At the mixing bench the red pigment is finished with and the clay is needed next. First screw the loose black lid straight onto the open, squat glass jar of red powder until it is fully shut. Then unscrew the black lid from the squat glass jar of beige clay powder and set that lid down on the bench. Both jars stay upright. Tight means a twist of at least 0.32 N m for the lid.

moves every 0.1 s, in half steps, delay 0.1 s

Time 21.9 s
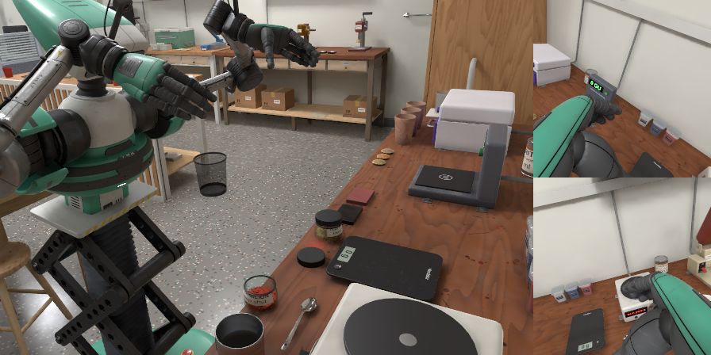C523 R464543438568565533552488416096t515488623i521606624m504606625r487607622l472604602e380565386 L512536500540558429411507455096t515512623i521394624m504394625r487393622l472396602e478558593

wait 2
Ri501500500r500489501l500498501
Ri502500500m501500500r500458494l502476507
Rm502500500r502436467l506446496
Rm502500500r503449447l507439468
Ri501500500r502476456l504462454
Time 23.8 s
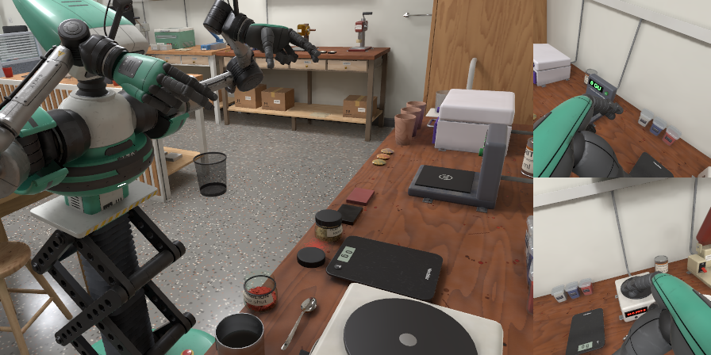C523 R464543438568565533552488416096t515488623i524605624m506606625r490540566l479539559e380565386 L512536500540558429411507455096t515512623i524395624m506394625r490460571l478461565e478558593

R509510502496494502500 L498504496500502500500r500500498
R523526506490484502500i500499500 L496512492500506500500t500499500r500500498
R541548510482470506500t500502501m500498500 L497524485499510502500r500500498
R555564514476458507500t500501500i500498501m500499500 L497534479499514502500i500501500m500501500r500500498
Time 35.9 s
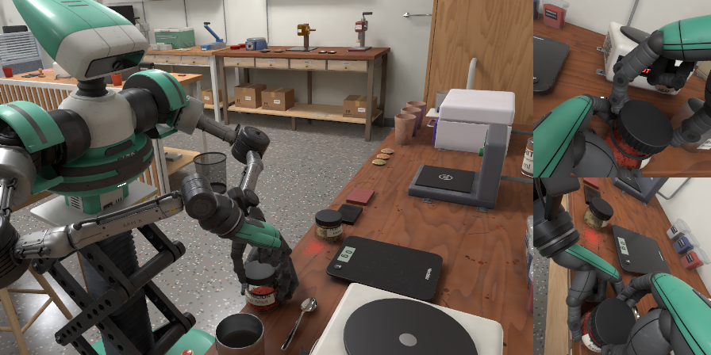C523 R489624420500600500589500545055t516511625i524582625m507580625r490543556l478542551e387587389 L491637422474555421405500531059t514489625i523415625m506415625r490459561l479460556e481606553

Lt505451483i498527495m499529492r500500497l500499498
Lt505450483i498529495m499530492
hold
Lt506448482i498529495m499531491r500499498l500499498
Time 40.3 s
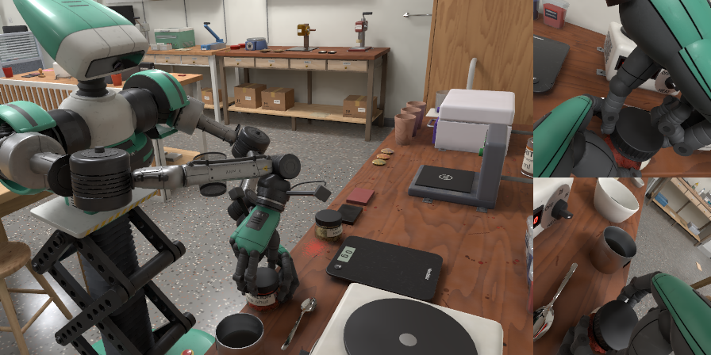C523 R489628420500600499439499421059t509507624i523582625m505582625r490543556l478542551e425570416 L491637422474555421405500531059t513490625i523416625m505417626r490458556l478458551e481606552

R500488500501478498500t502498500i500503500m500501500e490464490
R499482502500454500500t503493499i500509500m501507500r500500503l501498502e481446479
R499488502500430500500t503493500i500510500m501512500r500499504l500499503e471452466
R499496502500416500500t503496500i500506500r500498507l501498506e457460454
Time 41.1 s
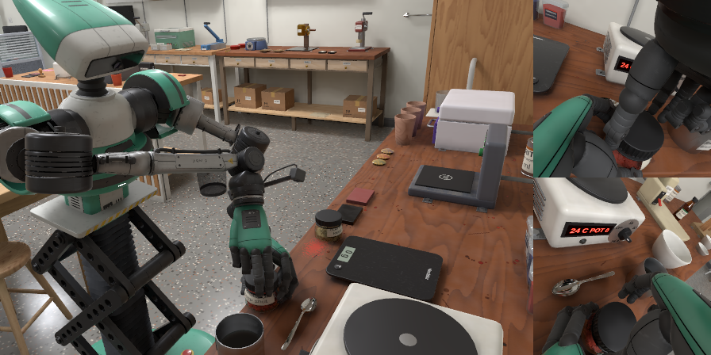C523 R490627420500600500516500401075t514502624i524591625m506592625r490541564l478540557e415558405 L491637422474555420405500531059t515490625i523416625m505417626r490458556l478458551e481606553

R499508502498438499500t501512500i500488500m500492500r500499502
R500510500500460500500t500513500i500487500m500488500
Rt500499500i500489500m500488500
R498502499501502498500t499501500i500499500m501500500
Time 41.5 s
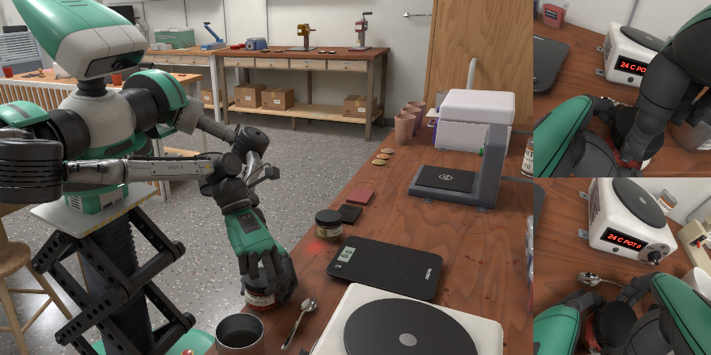C523 R490628420500600500552500415059t516508624i524582625m506583625r490540566l479539559e406558398 L491637422474555421405500531059t515490625i523416625m505417626r490458556l478458551e481606552

R497502500501518498500t500521498i499493499m500496498r500500499l500500499
R499502502500538500500t502541492i499485498m500488497r500500497l500500497
R500502500500564500500t504551485i498476496m499479495l501500497
R500502500500582500500t505548485i498476495m499478494r500500497e556512546
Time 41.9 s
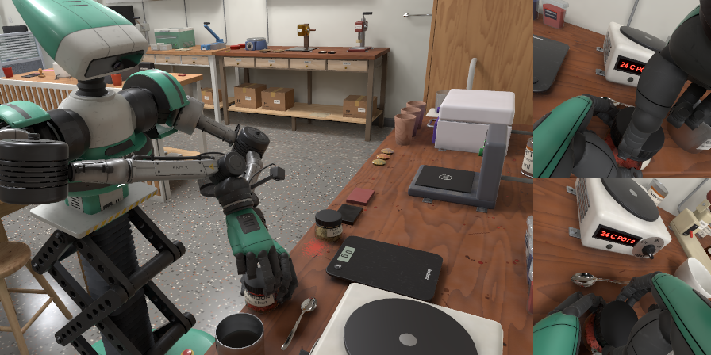C523 R490628420500600500537500407056t514511624i524581625m507583625r490540564l479539558e408559399 L491637422474555421405500531059t514490625i523416625m506417626r490458556l478458551e481606552

R500502500502588501500t506549484i497473494m499475493r500500497l501501498
R500504500500588503500l501500498
R498504499500588503500r500500497l500500498e551518555 Lt505448482r500499500
R498504499499584502500t503526496i499486499m499487498r500500499e545506555
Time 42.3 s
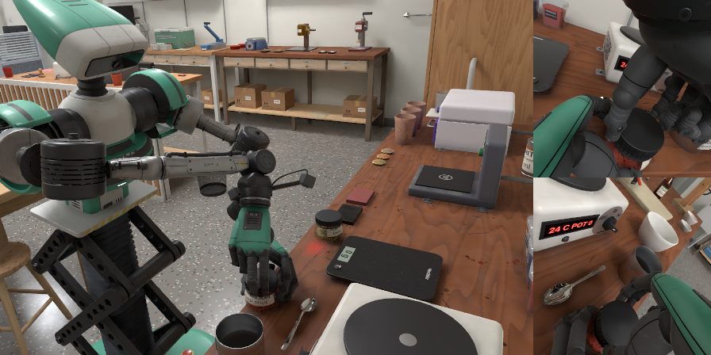C523 R490628420500600500479500402055t514511624i524581625m506583625r490540561l479540555e418562408 L491637422474555421405500531059t514490625i523416625m506417626r490458556l478458551e481606552

R500504500500574500500t499500500i501500500m500500501r500500501l500500501
R500502500500552500500t500499500i500501500m500501500
R500502500501526498500t500499500i500502500m500502500
R500498500501500498500t501499500i499502500m500502500
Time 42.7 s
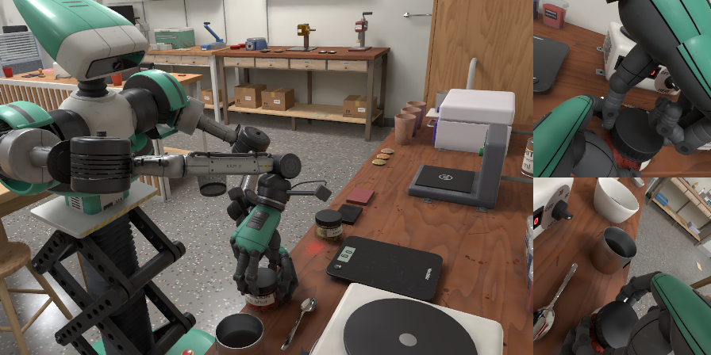C523 R490628420500600499439499421060t513508624i525582625m507585625r490540562l479539555e425564417 L491637422474555421405500531059t513490625i523416625m506417626r490457556l478458551e481606553

R500492500500478500500t501499500i500503500m500502500
R500488500500452500500t502492500i499508500m500508500r500500502l500500502
R499490502500424500500t501493500e468468461
R499494502500408500500t501496500m500504500r500500502e451460449
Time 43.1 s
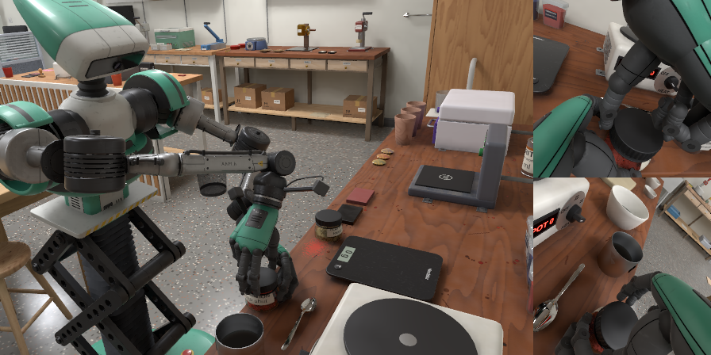C523 R490627420500600500457500410070t514504624i524588625m507590625r490540563l479539556e424563415 L491637422474555420405500531059t513490625i523416625m506417626r490457556l478458551e481606553

R497498500500402500500i500501500m500499500r500500502l500500502
R499498502500402500500t500501500
R500498500498402499500t500501500r500500502e433484443
R500498500500402497500l501500501
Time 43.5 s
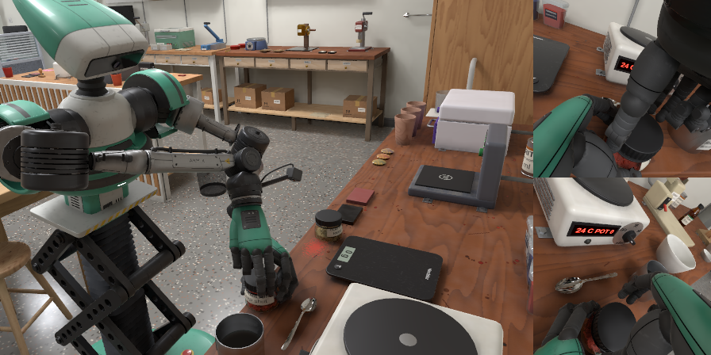C523 R490627420499600500523500403074t515502624i524591625m506591625r490540565l478539559e414557405 L491637422474555421405500531059t513490625i523416625m506417626r490457556l478458551e481606553

R498500499500402500500e424490448
R498500499500412500500t500506500i500494500m500494500
R500506500498434499500t500511500i500489500m500489500
R499514502501460498500t500512500i500488500m500488500
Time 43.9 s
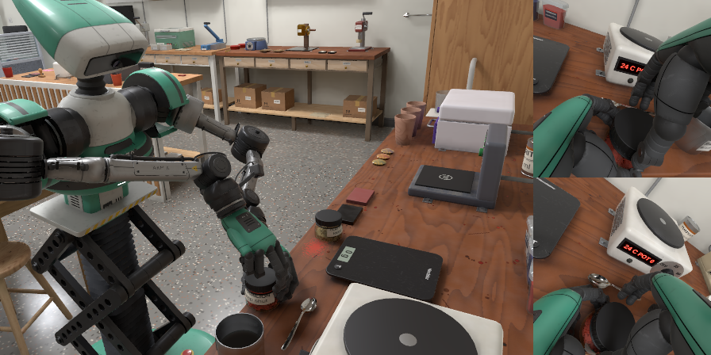C523 R490627420500600499576500435068t515505624i524588625m506588625r490540566l479539559e400555395 L491637422474555420405500531059t513490625i523416625m506417626r490457556l478458551e481605553

R500508500501482498500t500499500i500489500m500489500
R500502497500502500500t500512500i499497500m500497499r500501499l500500499
R500502497500518500500t501532495i498490499m500489497r500500497l500500498
R500504500502532501500t503550487i498482497m499482494l500500497 Lt507447482i498528495
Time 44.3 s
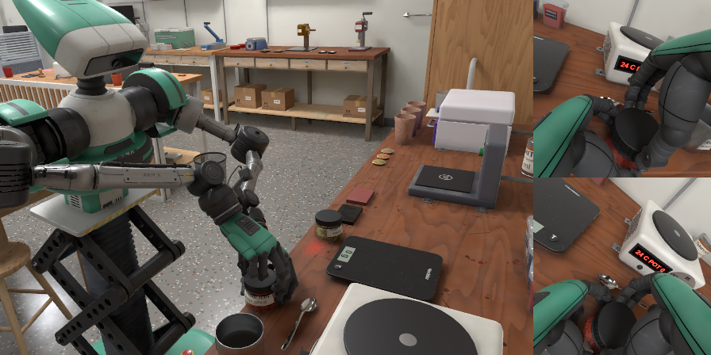C523 R490628420500600499583499443058t516507625i524580626m506581625r490540566l479539559e397556393 L491637422474555421405500531059t513490625i523417625m506417626r490457556l478458551e480606552

R500502497500544500500t504548486i498480496m499479494r500500497e532496518
R500502497500550500500t504550484i498475494m499475492r500500497l501500498
R500502497500554500500r500500497l501501498
R501502496500554500500r500500497l501501498
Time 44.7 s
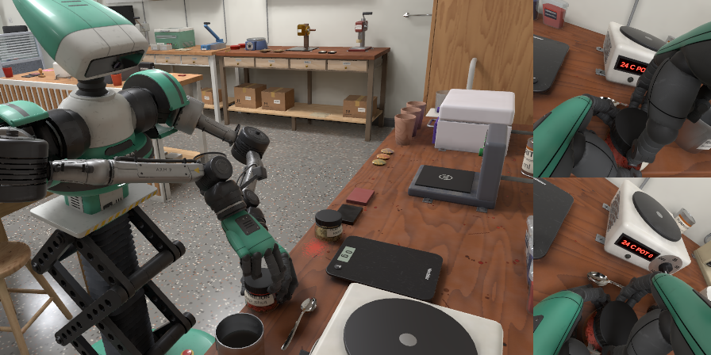C523 R489628420500600500564500423055t515510624i524580625m506581625r490540562l479539556e402556396 L491637422474555421405500531059t514490625i523416625m506417626r490457556l478458551e481606552

R500504497500554500500r500500497l500500498e544502531
R500504497500554500500t506549484i497477495l500500498
R498502499499554502500t506548485m500476493r500501497l500500498
R500504497500554503500t506547486i497478496m500477494l500501498
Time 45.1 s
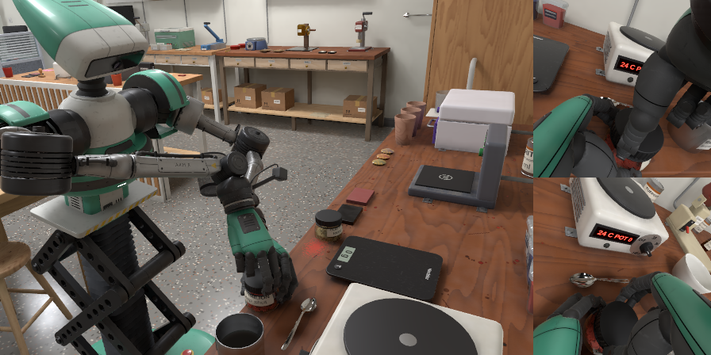C523 R490628420501600500534500406055t514510624i524579625m506581625r491540559l479540553e409556401 L491637422474555421405500532059t514490625i523416625m506417626r490457556l478458551e481606552

R501504498500554500500t506546487i498479496
R500504500500546500500t506545487m499478494r499501499e531508528
R498504499500534500500t508544488l500501499
R498504499499526502500t510543488i497480496r499502499
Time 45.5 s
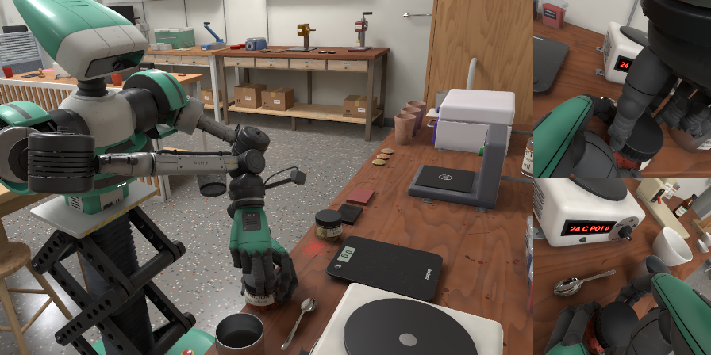C523 R490628420500600500504500400055t511510624i525579625m507582625r490541557l479541552e415558406 L491637422473555421405500532059t513490624i523417625m506417626r490457556l478458551e481606553

R498504499500522500500 Lt509447482
R498504499500522500500t512542489i497482496m498479494
R497504500500522500500
R497504500502522501500t513541489
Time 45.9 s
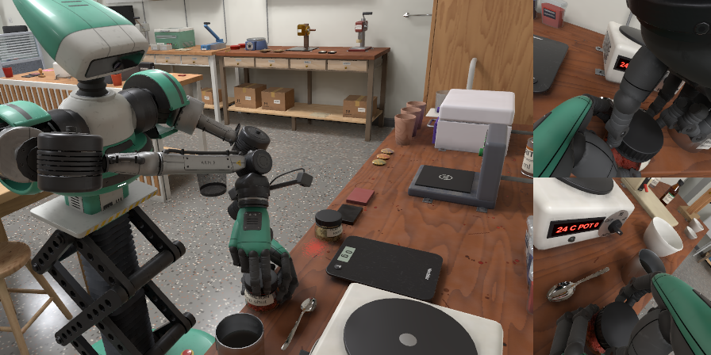C523 R490628420501600500491500400055t510510624i525579625m507582625r490542556l478542551e418559408 L491637422473555421405500532059t513490624i523417625m506417626r490457556l478458551e481606553

R497504500502522501500
R498504499500522500500t513542489i497481497
R500500500500500500500t514544488m499478494 L500500500500500500500
hold
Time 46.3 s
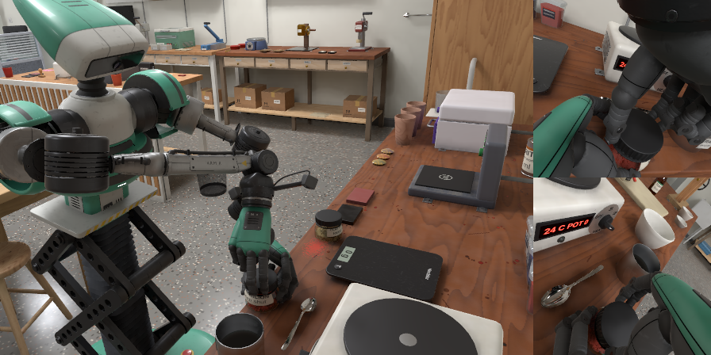C523 R490628420500600500481500402055t511510624i525579625m507582625r490543556l478542551e419560410 L491637422473555421406500533058t512490624i523416626m506417626r490457556l478458551e481606553

hold
L497498500
R500500500i497480496
Lt510447481i498529494m499531490
R500500500500510500500t512545487i497479496
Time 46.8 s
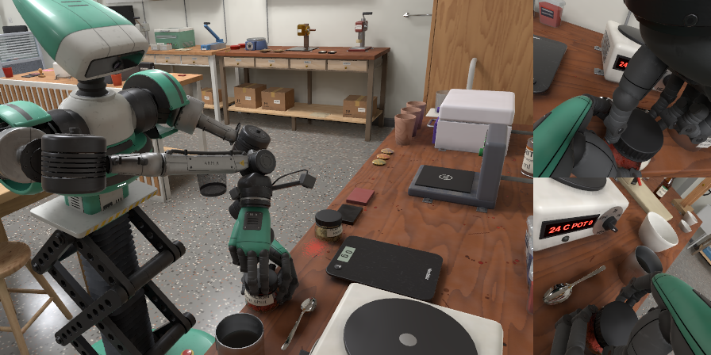C523 R490628420500600500486500401055t514510624i524579625m507581625r490543556l478542551e419560409 L491637422472555421406500534059t513490624i523416626m506417626r490457556l478458551e482605553

R500500500500516500500
R500500500500522500500
R500500500500524500500
R500500500500520500500
